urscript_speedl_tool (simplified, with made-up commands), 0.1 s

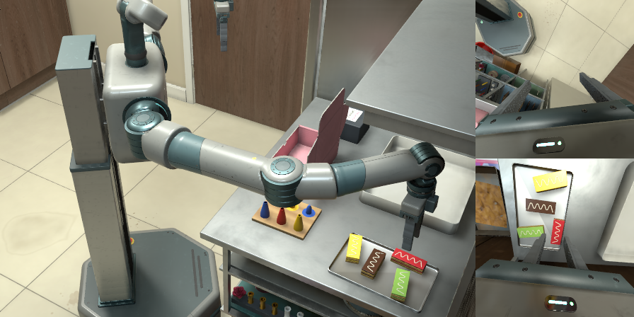R 463 1094 1041, 5 100 -3, 56 0 83, 46. L -58 1004 2010, 0 100 0, -13 0 99, 128. Base. Camera 2040, 0 62 78, 100 0 0

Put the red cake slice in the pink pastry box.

right: speedl(in_tool([-0.003, -0.001, 0.075, 0.00, 0.00, 0.00]), a=5)
right: rq_move(163)
left: speedl(in_tool([0.000, 0.000, 0.000, 0.00, 0.00, 0.00]), a=5)
left: rq_move(0)
set_base([0.000, 0.000, 0.00])
